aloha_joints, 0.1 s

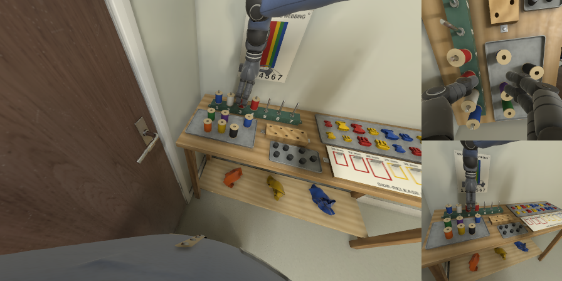R joints 122 13 -117 96 -68 29 2, 769 33 138, -1 0 -100, -98 19 1, 54, tips 0 -39 176, 15 38 178, -15 38 178. Torso joints 590. Base. Camera 131 19 542, 63 18 -76, 28 -96 0
[2.128, 0.228, -2.049, 1.678, -1.179, 0.504, 0.042, 0.36, 0.000, -0.039, 0.176, 0.015, 0.038, 0.178, -0.015, 0.038, 0.178, 0.590, 0.000, 0.000, 0.000]

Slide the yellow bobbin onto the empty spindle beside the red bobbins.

[2.109, 0.214, -1.992, 1.756, -1.182, 0.471, 0.241, 0.36, 0.000, -0.039, 0.176, 0.015, 0.038, 0.178, -0.015, 0.038, 0.178, 0.589, 0.000, 0.000, 0.000]
